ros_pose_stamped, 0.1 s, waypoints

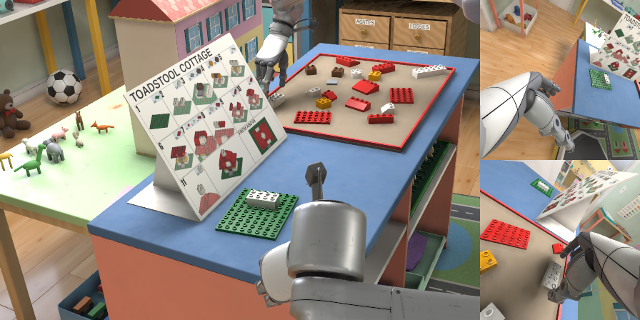R 553 -644 57, 0 0 -100, 64 77 0, 51, tips 11 5 134, 16 97 136, 7 47 80, -11 44 71. L 603 299 176, -53 -63 -57, -83 25 50, 104, tips 9 10 133, 25 -112 135, 6 -113 135, -11 -113 131. Base. Camera 719 974 716, -3 -88 -48, -100 7 -7
right_pose: {position: {x: 0.5526, y: -0.6445, z: 0.0567}, orientation: {x: 0.341, y: 0.940, z: 0.000, w: 0.001}}
right_gripper: {position: 0.0510}
right_thumb: {thumb_x: 0.0111, thumb_y: 0.0048, thumb_z: 0.1336}
right_index: {index_x: 0.0161, index_y: 0.0967, index_z: 0.1357}
right_middle: {middle_x: 0.0069, middle_y: 0.0472, middle_z: 0.0804}
right_ring: {ring_x: -0.0108, ring_y: 0.0438, ring_z: 0.0710}
left_pose: {position: {x: 0.6032, y: 0.2988, z: 0.1761}, orientation: {x: 0.611, y: -0.642, z: 0.048, w: 0.461}}
left_gripper: {position: 0.1037}
left_thumb: {thumb_x: 0.0088, thumb_y: 0.0099, thumb_z: 0.1331}
left_index: {index_x: 0.0249, index_y: -0.1124, index_z: 0.1349}
left_middle: {middle_x: 0.0065, middle_y: -0.1126, middle_z: 0.1353}
left_ring: {ring_x: -0.0114, ring_y: -0.1131, ring_z: 0.1313}
base: {forward: 0.0000, left: 0.0000, turn_left: 0.000}

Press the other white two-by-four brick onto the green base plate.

right_pose: {position: {x: 0.5535, y: -0.6447, z: 0.0324}, orientation: {x: 0.341, y: 0.940, z: -0.001, w: 0.001}}
right_gripper: {position: 0.0422}
right_thumb: {thumb_x: 0.0121, thumb_y: 0.0104, thumb_z: 0.1346}
right_index: {index_x: 0.0161, index_y: 0.0923, index_z: 0.1357}
right_middle: {middle_x: 0.0069, middle_y: 0.0472, middle_z: 0.0805}
right_ring: {ring_x: -0.0107, ring_y: 0.0437, ring_z: 0.0705}
left_pose: {position: {x: 0.6041, y: 0.2992, z: 0.1754}, orientation: {x: 0.611, y: -0.642, z: 0.048, w: 0.461}}
base: {forward: -0.0001, left: 0.0000, turn_left: 0.000}
